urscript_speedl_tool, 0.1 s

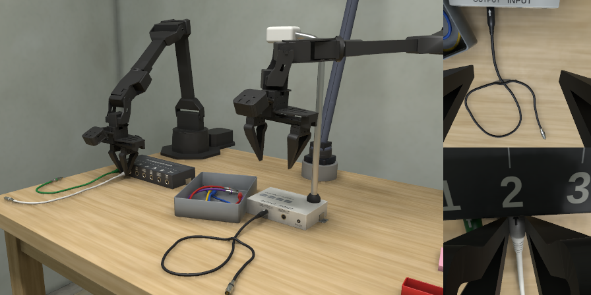R -272 358 1143, 0 100 2, 78 1 -62, 11. L 103 222 793, -4 100 4, 76 5 -65, 66. Camera 378, 0 24 97, 100 0 0

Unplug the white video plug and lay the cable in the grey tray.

speedl(in_tool([-0.168, 0.012, -0.065, -0.06, -0.32, 0.02]), a=5) # right
rq_move(230) # right
speedl(in_tool([0.000, 0.000, 0.000, 0.00, 0.00, 0.00]), a=5) # left
rq_move(0) # left
